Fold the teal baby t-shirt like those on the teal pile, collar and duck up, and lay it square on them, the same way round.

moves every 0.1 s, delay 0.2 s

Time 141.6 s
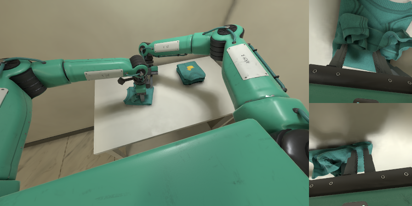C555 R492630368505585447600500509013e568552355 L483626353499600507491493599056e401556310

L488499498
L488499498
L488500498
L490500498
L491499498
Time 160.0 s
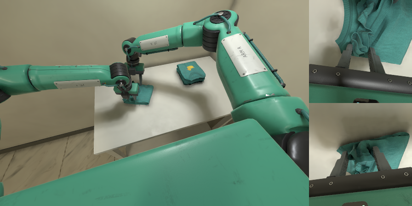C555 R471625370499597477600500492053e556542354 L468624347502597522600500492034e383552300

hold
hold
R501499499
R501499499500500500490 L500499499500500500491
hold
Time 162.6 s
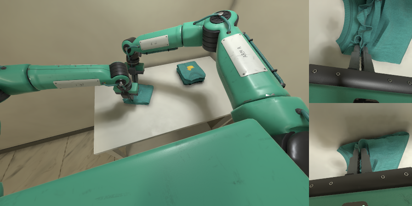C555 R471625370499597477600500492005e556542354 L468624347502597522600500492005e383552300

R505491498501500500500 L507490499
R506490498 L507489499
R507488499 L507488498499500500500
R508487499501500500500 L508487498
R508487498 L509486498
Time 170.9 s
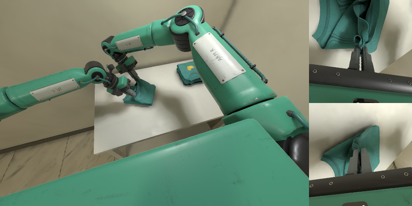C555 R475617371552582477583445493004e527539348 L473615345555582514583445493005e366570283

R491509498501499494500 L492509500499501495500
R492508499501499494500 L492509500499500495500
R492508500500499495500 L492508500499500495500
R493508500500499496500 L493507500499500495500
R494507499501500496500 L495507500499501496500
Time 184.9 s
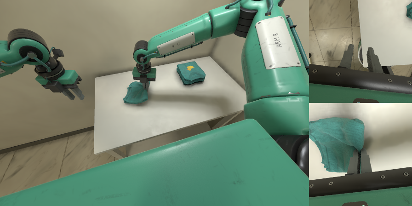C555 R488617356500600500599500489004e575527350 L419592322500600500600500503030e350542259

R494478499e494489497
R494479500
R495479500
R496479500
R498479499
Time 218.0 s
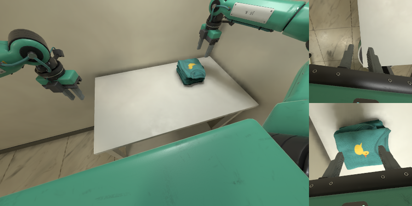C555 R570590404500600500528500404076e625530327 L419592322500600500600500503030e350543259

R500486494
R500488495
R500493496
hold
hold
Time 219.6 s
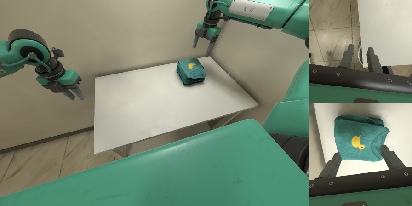C555 R565589402500600500557500418088e623531329 L419592322500600500600500503030e350543259

R490516502500487499500
R490517502500487500503e490501508
R490516502500487500500e490502508
R491515502500487500500
R493515502500487500500
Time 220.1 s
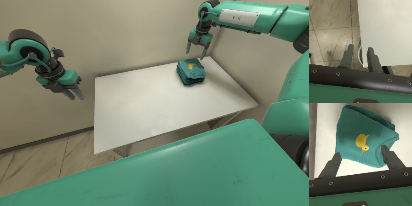C555 R560598404500600500574500433090e620532332 L419592322500600500600500503030e350543259

R494513502501488500500
R494511501501488500500
R495509500500489500500
R497505500500494500500
hold
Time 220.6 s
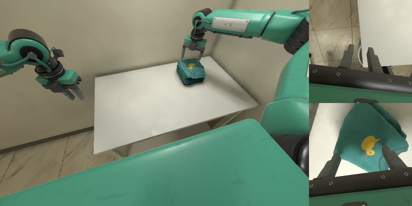C555 R556605406500600500588500452091e617535335 L419592322500600500600500503030e350542259

hold
hold
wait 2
R500501498
R500503498500499500500
R500505498
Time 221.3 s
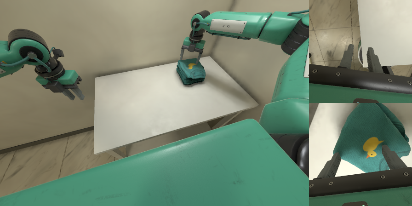C555 R555607406500600500590500457091e616536336 L419592322500600500600500503030e350542259

R500505499
R500505499
R500505499
R500505499
R500505499
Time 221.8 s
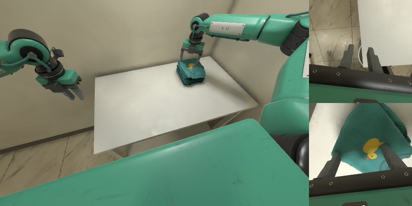C555 R555610406500600500591500458091e616537336 L419592322500600500600500503030e350542259

R500505499500500500497
R500504499500500500509
R500504499
R500505499
R500505499
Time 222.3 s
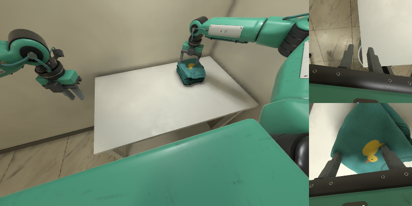C555 R555613406500600500591500458090e616538336 L419592322500600500600500503030e350542259

R500504499
R500503498
R500503498
R500503499
R500499499
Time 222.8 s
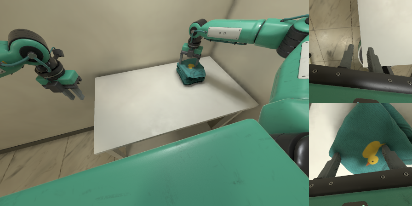C555 R555615406500600500591500458090e616539337 L419592322500600500600500503030e350542259

hold
hold
hold
hold
hold
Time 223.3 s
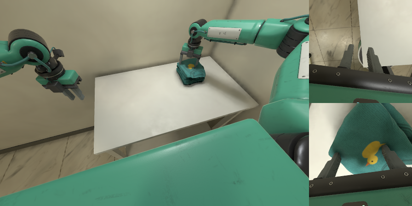C555 R555615406500600500591500458090e616539337 L419592322500600500600500503030e350543259

hold
R500497499
R500494500
R500492500
R500490500
R500488499
R500486499
R500483498
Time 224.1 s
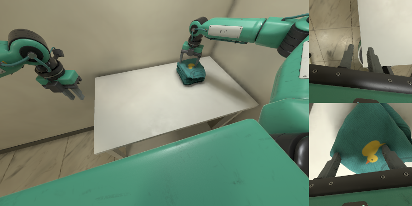C555 R555613406500600500591500458090e616538336 L419592322500600500600500503030e350542259

R500480496
R499476494
R499472492
R497469489
R496468485
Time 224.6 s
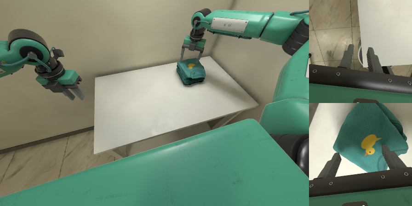C555 R555604405500600500590500457090e617535335 L419592322500600500600500503030e350542259

R494468481e503487494
R493469478e503486493
R491472475
R489476472
R488480470
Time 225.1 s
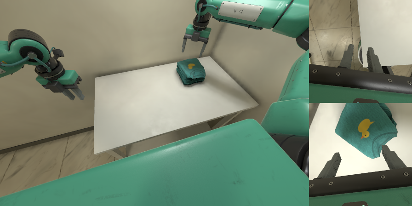C555 R553587397500600500591500458090e620529331 L419592322500600500600500503030e350542259

R488483469
R488485471
R489487473
R490489476
R492491479
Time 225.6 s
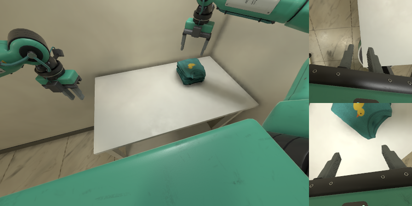C555 R547577382500600500591500458090e623525327 L419592322500600500600500503030e350542260

R495495487
hold
R500499499
R500499499
hold
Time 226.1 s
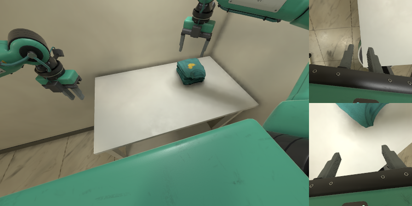C555 R543574374500600500591500458090e624524326 L419592322500600500600500503030e350542260

hold
hold
hold
hold
hold
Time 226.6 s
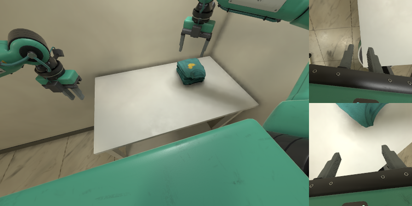C555 R543574374500600500591500458090e624524326 L419592322500600500600500503030e350542260

hold
hold
hold
hold
hold
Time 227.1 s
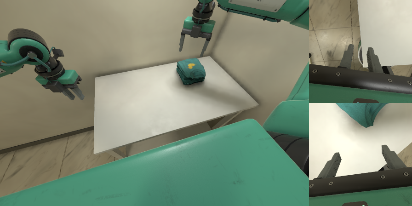C555 R543574374500600500591500458090e624524326 L419592322500600500600500503030e350542260

done
